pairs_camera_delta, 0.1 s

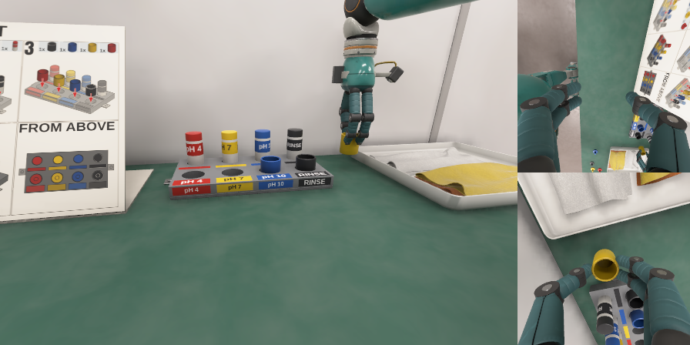R 192 -80 520, 1 94 34, -2 34 -94, 30, tips 0 -23 145, 12 24 146, -12 23 146. L -299 -183 57, -1 94 34, -20 -34 92, 64, tips 0 41 145, 12 -40 147, -12 -40 147. Base. Head -12 20. Camera 1000, 0 -94 -34

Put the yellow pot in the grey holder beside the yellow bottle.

R: position x=-17 y=-14 z=-29 rotation rx=+0.0 ry=+4.7 rz=+1.7 grip=-15 thumb thumb_x=+0 thumb_y=+11 thumb_z=-4 index index_x=+0 index_y=-9 index_z=-3 middle middle_x=+0 middle_y=-8 middle_z=-2 | L: position x=+0 y=+0 z=+0 grip=+1 thumb thumb_x=+0 thumb_y=+0 thumb_z=+0 index index_x=+0 index_y=+0 index_z=+0 middle middle_x=+0 middle_y=+0 middle_z=+0 | base forward=+0 left=+0 turn_left=+0.0
